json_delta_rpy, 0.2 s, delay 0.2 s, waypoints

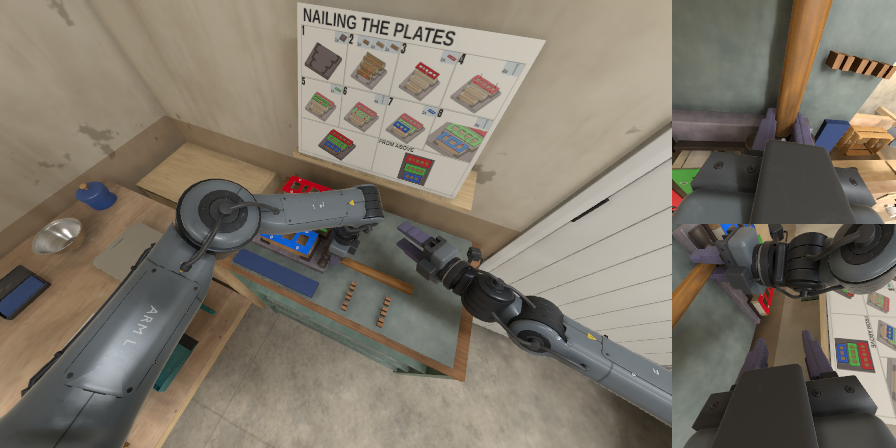R 526 -120 231, 70 66 -26, 19 18 97, 50. L 521 50 57, -11 17 -98, -95 26 16, 24. Base. Head 8 58. Camera 228 9 730, 53 7 -85, 14 -99 0

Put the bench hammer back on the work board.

{"right": {"position": {"x": 1.0, "y": 1.0, "z": 0.2}}, "left": {"position": {"x": 0.4, "y": 0.3, "z": -3.7}, "rotation": {"roll": 0.1, "pitch": 0.0, "yaw": 0.0}, "grip": 0.01}, "base": {"forward": -0.6, "left": 0.2, "turn_left": 0.0}}
